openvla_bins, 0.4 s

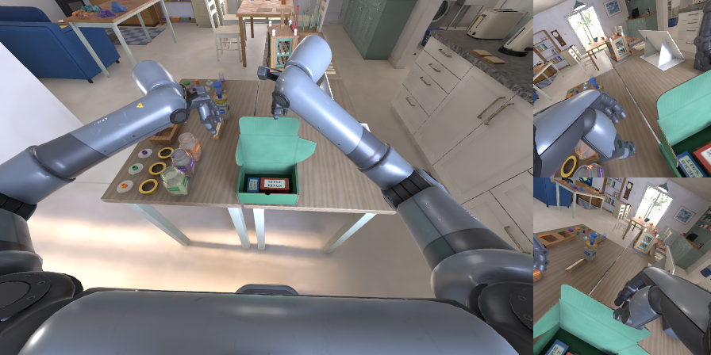R 31 -210 572, -20 57 80, 2 -81 58, 4, tips 17 36 124, 24 56 125, 6 56 124, -13 56 121. L -174 -179 598, 26 58 77, -3 80 -60, 44, tips 17 -18 124, 26 -77 125, 6 -79 125, -15 -79 121. Base. Head 2 54. Camera 1482, 0 -59 -81

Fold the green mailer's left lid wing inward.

192 114 142 126 127 129 61 128 123 128 128 132 128 128 133 128 128 133 128 162 107 105 131 123 131 124 128 129 128 128 128 128 128 128 128 128 128 128 128 128 128 128 128
